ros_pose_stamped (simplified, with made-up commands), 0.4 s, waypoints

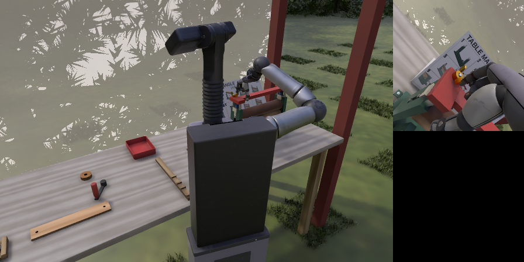R 438 -284 294, 3 2 -100, 97 24 3, 46, tips 13 0 105, 10 79 105, 5 37 62, -8 34 56. Base. Camera -705 249 771, 85 -22 -47, -27 -96 -3
pose: {position: {x: 0.4381, y: -0.2837, z: 0.2942}, orientation: {x: 0.616, y: 0.788, z: 0.015, w: 0.005}}
gripper: {position: 0.0457}
thumb: {thumb_x: 0.0129, thumb_y: -0.0003, thumb_z: 0.1046}
index: {index_x: 0.0096, index_y: 0.0790, index_z: 0.1047}
middle: {middle_x: 0.0049, middle_y: 0.0369, middle_z: 0.0623}
ring: {ring_x: -0.0084, ring_y: 0.0337, ring_z: 0.0556}
base: {forward: 0.0000, left: 0.0000, turn_left: 0.000}

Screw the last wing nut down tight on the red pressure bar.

pose: {position: {x: 0.4378, y: -0.2795, z: 0.2953}, orientation: {x: 0.618, y: 0.786, z: 0.016, w: 0.004}}
gripper: {position: 0.0422}
thumb: {thumb_x: 0.0129, thumb_y: -0.0002, thumb_z: 0.1046}
index: {index_x: 0.0166, index_y: 0.0720, index_z: 0.1067}
middle: {middle_x: 0.0048, middle_y: 0.0368, middle_z: 0.0616}
ring: {ring_x: -0.0084, ring_y: 0.0337, ring_z: 0.0557}
